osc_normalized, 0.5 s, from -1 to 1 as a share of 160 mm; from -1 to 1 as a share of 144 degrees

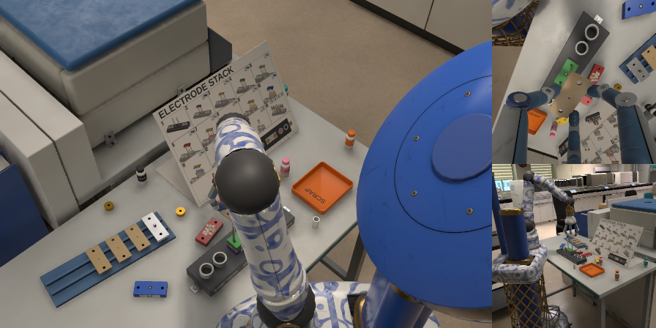R 139 -312 1035, 1 1 -100, 69 -72 0, 47, tips 0 -32 147, 27 16 146, -27 16 147. Base. Camera 173 466 2111, -5 -64 -77, -100 8 0

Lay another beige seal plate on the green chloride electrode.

[-0.096, -0.013, -0.101, 0.001, -0.001, -0.011, 0.55, 0.000, 0.000, 0.000, 0.000, 0.000, 0.000, 0.000, 0.000, 0.000, 0.000, 0.000, 0.000]
